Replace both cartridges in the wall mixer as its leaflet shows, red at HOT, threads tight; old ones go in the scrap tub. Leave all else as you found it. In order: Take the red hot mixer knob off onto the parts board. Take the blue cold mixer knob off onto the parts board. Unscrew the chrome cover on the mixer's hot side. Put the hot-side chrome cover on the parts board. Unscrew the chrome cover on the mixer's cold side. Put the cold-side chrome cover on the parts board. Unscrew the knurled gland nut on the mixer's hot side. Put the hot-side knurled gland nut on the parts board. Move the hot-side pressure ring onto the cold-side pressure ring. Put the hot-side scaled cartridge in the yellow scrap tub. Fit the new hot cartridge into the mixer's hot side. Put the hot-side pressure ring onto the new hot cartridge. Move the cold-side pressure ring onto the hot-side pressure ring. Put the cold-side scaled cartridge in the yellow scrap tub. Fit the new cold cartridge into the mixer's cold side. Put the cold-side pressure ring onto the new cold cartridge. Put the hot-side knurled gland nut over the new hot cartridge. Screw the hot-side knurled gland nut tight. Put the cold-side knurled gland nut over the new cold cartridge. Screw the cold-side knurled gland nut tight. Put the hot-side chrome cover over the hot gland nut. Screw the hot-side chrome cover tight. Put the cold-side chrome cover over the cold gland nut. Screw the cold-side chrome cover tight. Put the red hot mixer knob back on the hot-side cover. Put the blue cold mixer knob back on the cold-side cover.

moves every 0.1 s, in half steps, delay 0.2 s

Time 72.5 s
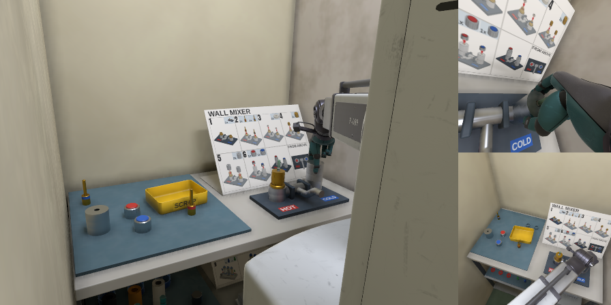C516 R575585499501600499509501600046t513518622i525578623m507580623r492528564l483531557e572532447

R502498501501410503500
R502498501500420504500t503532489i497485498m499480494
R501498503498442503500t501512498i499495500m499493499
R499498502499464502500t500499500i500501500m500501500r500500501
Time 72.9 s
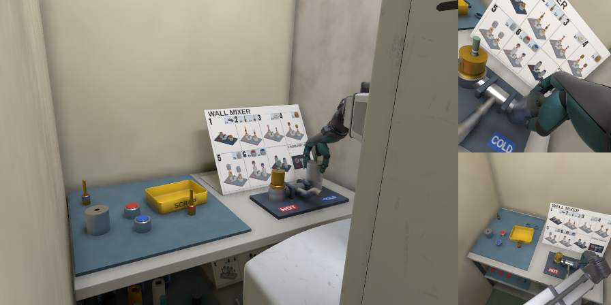C516 R575585499502600501443500582046t513518622i525578623m508580623r492528564l483531556e587532453

Rr500500501
R499500502498498503500t499500500i500501500m501501500r500500499
Rt499500500i500501500m500501500r500500499
Rt499499500i500503500m500503500
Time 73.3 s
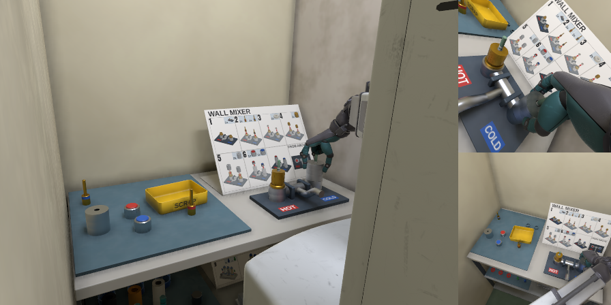C516 R575585499501600501422500562051t514515622i525579623m507582623r492528565l483531557e592532460

Rt500494499i500505499m500506499r500500503l500499503
Rt501491499i499507499m499509499l499500505
Rt502491500i499508500m499509500r499502507l499501510
Rt502496500i499505500r499501506l500501509
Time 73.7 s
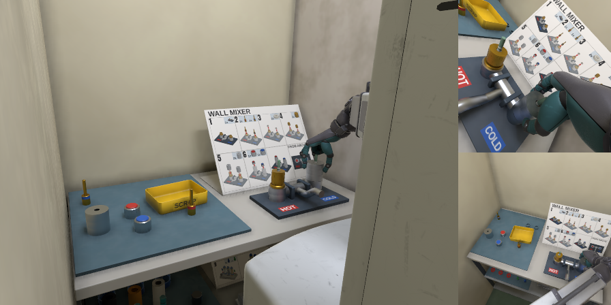C516 R575585499500600500422500563058t513512622i525583623m508586623r493528566l483531558e593532460

R500500500500510500500m499502500l500500503
R499500502500522500500m500499500r500501503l500500504
R497500501498542499500m500497500r500501503l500501504
R497500501498562499500m500497500l500501504
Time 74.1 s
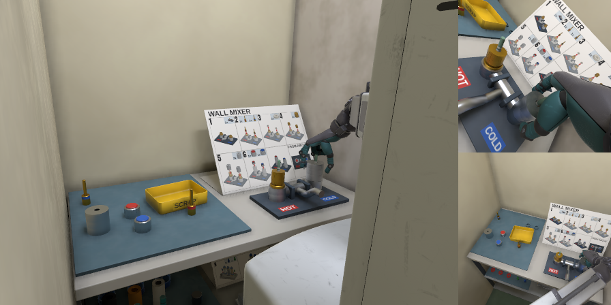C516 R575585499499600500425499567070t515506622i524589623m506593623r492529573l482531565e592532458

R497500501500584500500r499501503
R497500501501598498500l500501502
R496500502501604498500m500499500
R498500503501604498500
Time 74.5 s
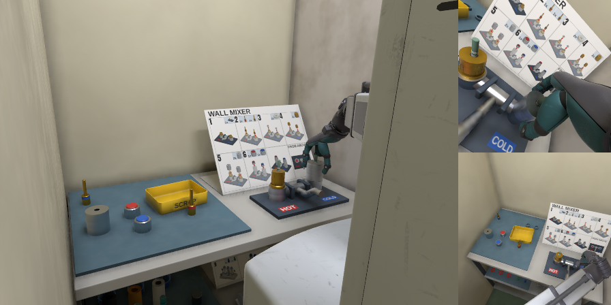C516 R575585499500600499458501591069t515506622i524589623m506590623r492531577l482532569e585532451

R498500503501604498500
R498500503501606498500
R499498506501606498500
R500498504499606497500
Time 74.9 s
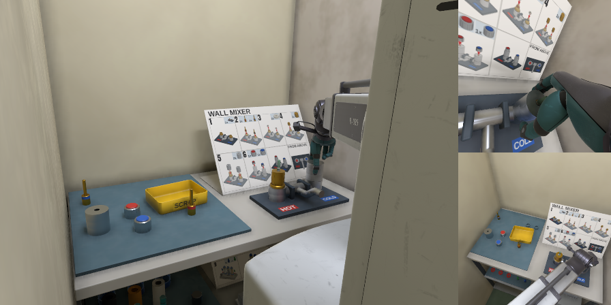C516 R575585499499600499540501592068t515506622i524589623m506589623r491531578l481532570e564532448

R501500503498606496500
R501500503498606496500t500499500i500497500m500499500
R500500504498606499500t500503500i500494500m500496500
R501500503498606499500i500493500m500495500
